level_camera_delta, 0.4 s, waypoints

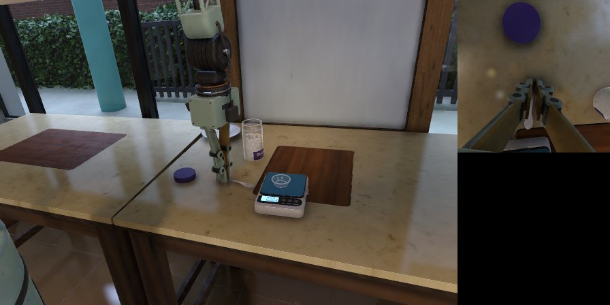R -56 454 805, 1 100 0, 55 0 84, 6. Camera 476, -4 43 90, 100 9 0

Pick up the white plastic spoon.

R508354545511486520495
